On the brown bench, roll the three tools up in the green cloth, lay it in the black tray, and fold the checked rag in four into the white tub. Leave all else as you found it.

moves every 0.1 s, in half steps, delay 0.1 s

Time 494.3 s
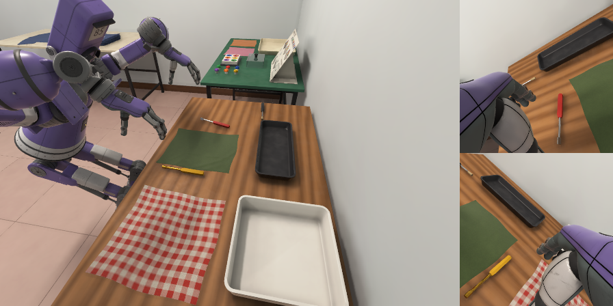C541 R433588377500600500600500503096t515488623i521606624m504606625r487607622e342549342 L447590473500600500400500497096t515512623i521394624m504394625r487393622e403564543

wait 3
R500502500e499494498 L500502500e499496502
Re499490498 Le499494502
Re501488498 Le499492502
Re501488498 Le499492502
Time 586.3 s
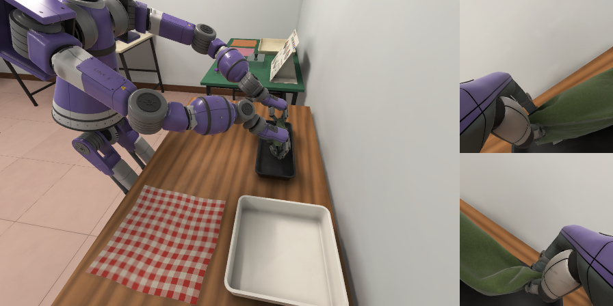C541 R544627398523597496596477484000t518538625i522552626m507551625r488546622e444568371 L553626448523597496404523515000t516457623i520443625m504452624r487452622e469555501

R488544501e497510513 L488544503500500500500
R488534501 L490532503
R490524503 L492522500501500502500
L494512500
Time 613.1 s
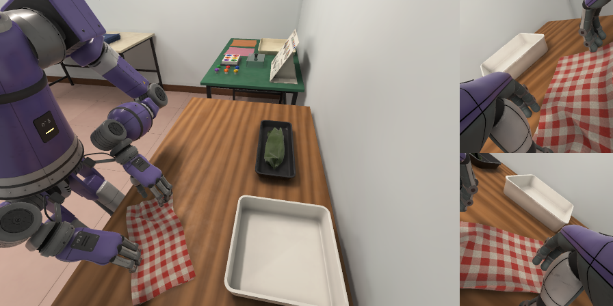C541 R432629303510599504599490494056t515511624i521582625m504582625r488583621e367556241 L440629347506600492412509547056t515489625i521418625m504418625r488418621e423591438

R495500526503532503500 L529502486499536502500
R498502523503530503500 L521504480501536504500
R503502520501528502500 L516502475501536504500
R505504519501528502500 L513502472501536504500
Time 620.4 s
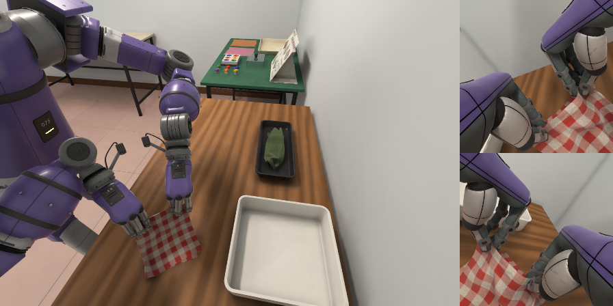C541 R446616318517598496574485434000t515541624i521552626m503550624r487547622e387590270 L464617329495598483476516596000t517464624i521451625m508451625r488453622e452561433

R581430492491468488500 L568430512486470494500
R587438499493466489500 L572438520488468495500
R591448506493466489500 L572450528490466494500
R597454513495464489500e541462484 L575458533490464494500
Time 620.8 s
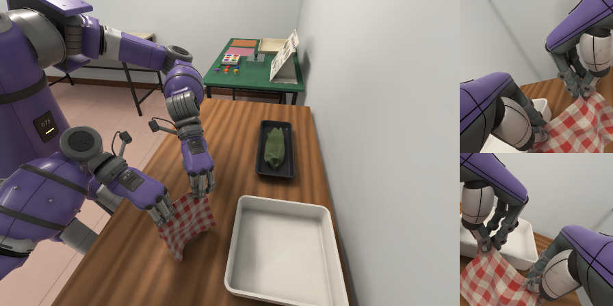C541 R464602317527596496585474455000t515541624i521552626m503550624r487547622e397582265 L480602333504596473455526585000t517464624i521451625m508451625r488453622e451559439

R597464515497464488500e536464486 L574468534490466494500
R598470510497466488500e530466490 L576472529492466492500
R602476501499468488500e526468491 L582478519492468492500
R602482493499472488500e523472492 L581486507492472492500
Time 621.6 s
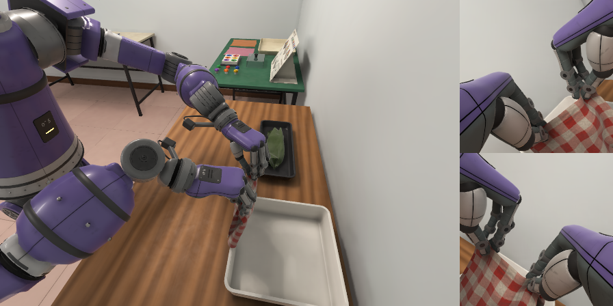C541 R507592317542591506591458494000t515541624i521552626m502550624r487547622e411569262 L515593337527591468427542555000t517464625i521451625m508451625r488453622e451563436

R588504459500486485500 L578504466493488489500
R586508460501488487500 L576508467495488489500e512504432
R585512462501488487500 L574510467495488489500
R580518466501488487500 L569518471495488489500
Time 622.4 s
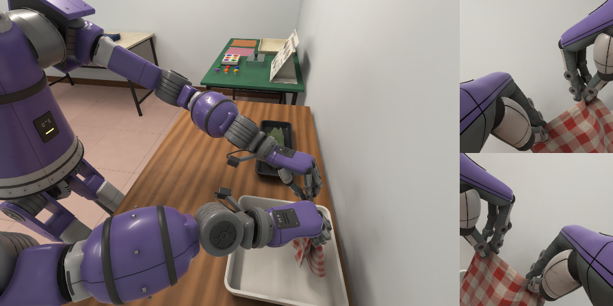C541 R542600305555582516582443510000t514541624i521551626m502550624r487547622e424564271 L546600326546582466427557537000t517464625i521451625m508451625r488453622e453567406

R511514495 L508514498
hold
L500500500
hold
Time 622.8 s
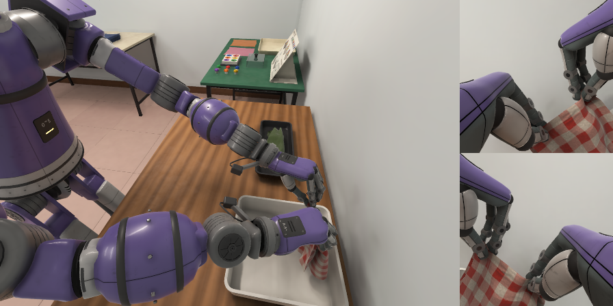C541 R544603304557581516580441511000t514541624i521551626m502550624r487547622e427564274 L548603326548581466428559536000t517464625i521451625m508451625r488453622e452569401

hold
hold
R500500500
hold
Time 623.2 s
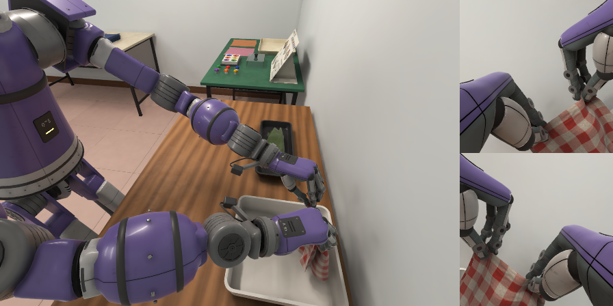C541 R544603304557581516580441511000t514541624i521551626m502550624r487547622e427564274 L548603326549580466428559536000t517464625i521451625m508451625r488453622e452569400

hold
hold
hold
hold
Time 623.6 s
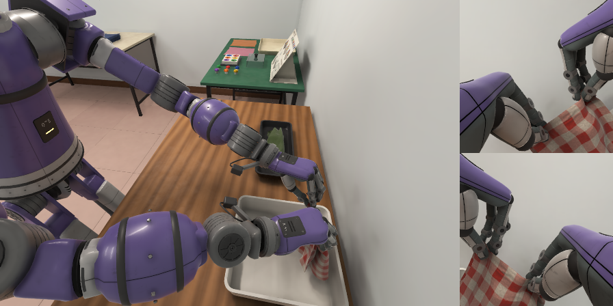C541 R544603304557581516580441511000t514541624i521551626m502550624r487547622e427564275 L548603326549580466428559536000t517464625i521451625m508451625r488453622e452569400

hold
R496510501501500502500 L496510501501498502500
R492524502499500504500 L492522502501498504500
R484540502498500509500 L484538502504500507500
R476550504499500511500 L476548504505502511500
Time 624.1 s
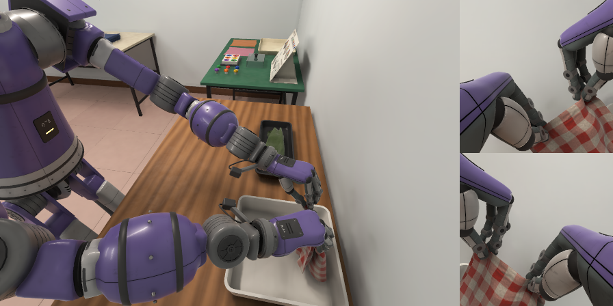C541 R543605304556581516581442511000t514541624i521551626m502550624r487547622e427565275 L547606326548581467426558536000t517464625i521451625m508451625r488453622e451570400

R468552505498500515500 L469552507508500514500
R464548506498500517500 L464550506508500514500
R462548506498500517500 L462548506508500514500
R462550506497498519500e495494489 L462550506509500516500e497504513
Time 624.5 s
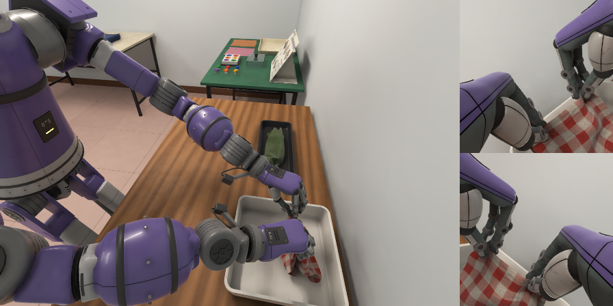C541 R536616305547587515587451511000t514541624i521551626m502550624r487547622e424567274 L540617327539587471422548539000t517464625i521451625m508451625r488453622e450573402

R464550506497498519500e499492490 L464550506509500516500
R466548505498500517500e498498494 L467548507509500516500
R464548506498500517500 L465548508509500516500
R464538506497500518500 L465538508507500517500
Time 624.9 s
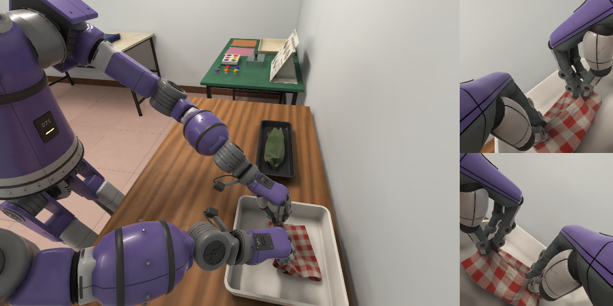C541 R528628307534593514592464513000t514542624i521552626m502550624r487547622e423567272 L531628328528593477416536541000t517464625i521451625m508451625r488453622e449575404

R464536506497500518500 L465534508507500517500
R466530505498500517500 L467528507508500514500
R472522504497500513500 L472522505507500511500
R480514501498500509500 L480514503505500509500
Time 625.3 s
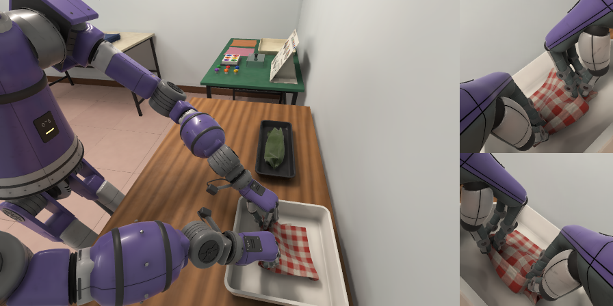C541 R519636308521597512597477513000t515542624i521552626m502550624r487547622e422567271 L522637330516597482413523543000t517464625i521450625m508451625r488453622e448576405

R489508499500500506500 L490508503
hold
R500500500
hold
hold
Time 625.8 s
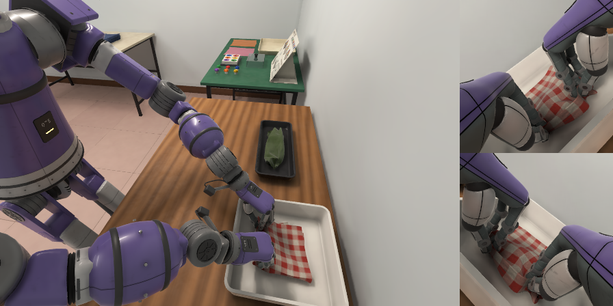C541 R517638309518598511597481513000t515542623i521552626m502550624r487547622e422567270 L520638330513598483412519543000t517464625i521450625m508451625r488453622e447576406

Rt506536479i497475487r500501500 Lt503461479
Rt504523488i498486493m501500498r499508501 L502502501502500501500t501474488i498513494m497502497r499492501
R501502498499500502500t501495499i500509500m501516501r498521502 Lt498501498i500490500m496485500r499478502
Rt501475501i500522500m501524501r499529501 L501502502t498521500i501471501m497473501r499471501
R500500500t501469502i501526499r501525500 L501502502501500502500t498526501i502474500m498473501r500479499
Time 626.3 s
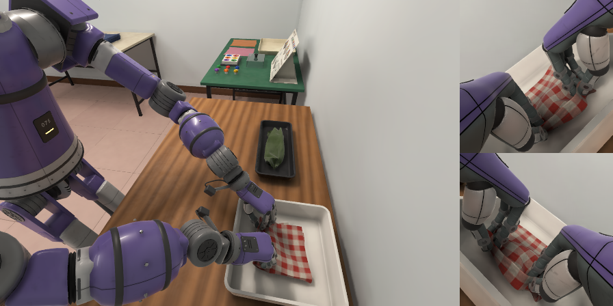C541 R517638308517598511597482513001t514542622i520557626m503559624r486560623e422567271 L520638330512598484412518543003t516463623i519445626m505443624r486440623e447576405

R501498502501500502500m501517500r502513498 Lt499523501i501477499m499483500r501491498
R501500502t500490500i500509499m501508500r502506499 L499498498501500502500t500509500i500492499m500493500r501494499
R499500502501500502500 Lt500501500
R496502501499500504500 L496500499503502503500i500501500r500496500
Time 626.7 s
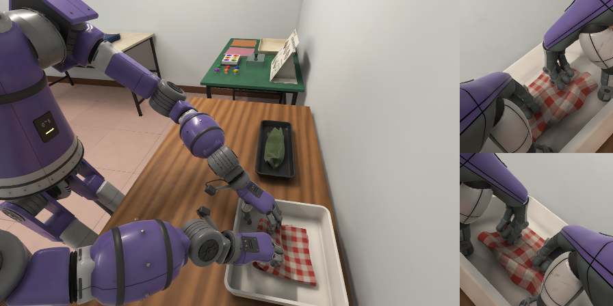C541 R517638308516598511598483513051t515513624i521580625m504579625r488579622e423566271 L520638330511598485411517543052t515487624i521420625m504421625r487423622e448576405

R494498502499500504500 L494500500
R490492503499500504500 L492492500501500504500
R490480501499500504500 L490480503502498506500
R496456501 L496456501
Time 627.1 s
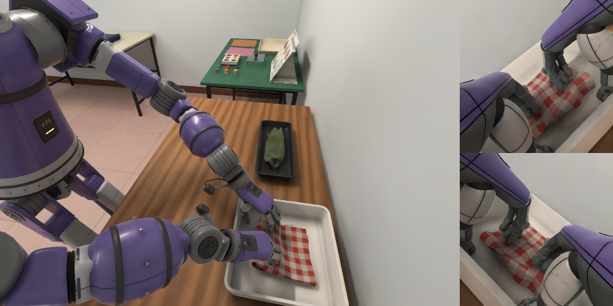C541 R515637309512599510598486513051t515514624i521580625m504579625r488580622e423565270 L518637330508599486411514544051t515486625i521421625m504421626r487420622e448575406

R500436500501500502500 L501436502
R496424495e498456469 L497424505e518472528
R483422490499502502500 L487420512502498501500e518472535
R457436479499506502500 L467434524502494501500e506486546
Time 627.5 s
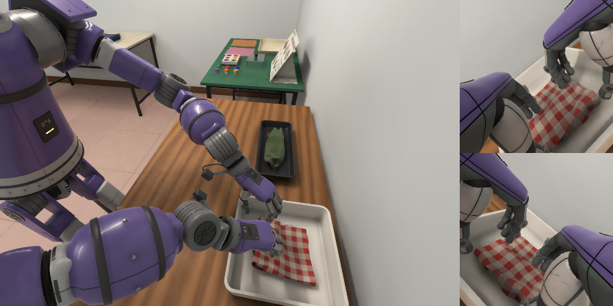C541 R514623308511599510598487513051t515514624i521580625m504579625r488580622e422559265 L518623331508599487411513543051t515486625i521421625m504421626r487420622e451572411

R433456469499508502500 L446456536502490501500
R417468463497512503500 L431468544504488501500
R411476462497512503500 L425476545505488503500
R415480461497512503500 L430482546505490503500
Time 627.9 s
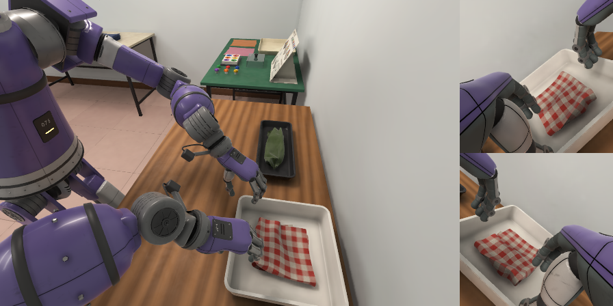C541 R498613301510599507599489505051t515514624i521580625m504579625r488580622e412553253 L505613339508599490408511537051t515486625i521421625m504421626r487420622e450571422

R424484465497510503500 L438484540505490503500
R446490476499506502500 L454490529502492501500e491500529
R467492486499504502500 L472494518502496501500
R486498494 L490498509
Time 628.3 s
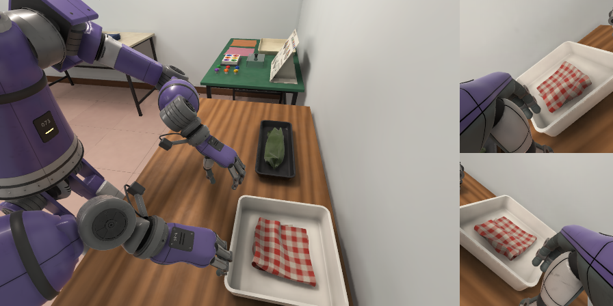C541 R484610294510599504600490499051t515514624i521580625m504579625r488580622e398550245 L493610347508599492405510531051t515486625i521421625m504421626r487420622e446572431

L496500501
R500502500
hold
hold
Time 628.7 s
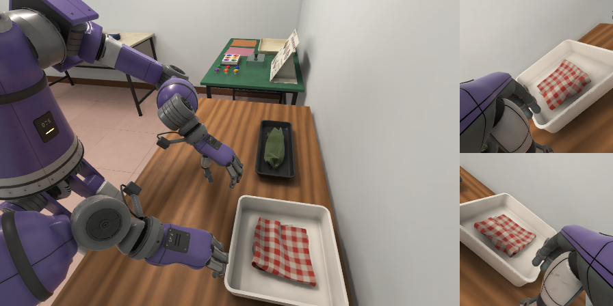C541 R483610293509600504600491499051t515514624i521580625m504579625r488580622e397549244 L492610348507600493405509531051t515486625i521421625m504421626r487420622e446572432

hold
hold
hold
hold
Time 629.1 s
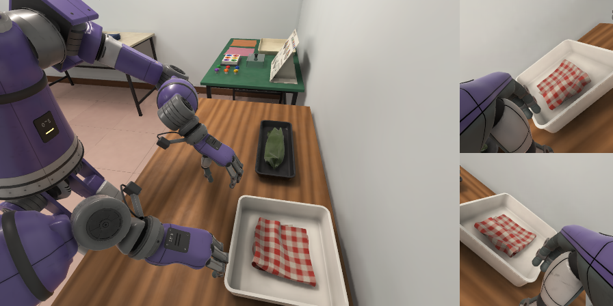C541 R483610293509600504600491499051t515514624i521580625m504579625r488580622e397549244 L492610348507600493405509531051t515486625i521421625m504421626r487420622e446572432

hold
hold
hold
hold
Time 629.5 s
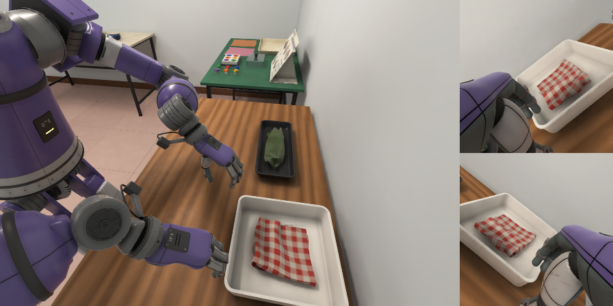C541 R483610293509600504600491499051t515514624i521580625m504579625r488580622e397549244 L492610348507600493405509531051t515486625i521421625m504421626r487420622e446572432

done
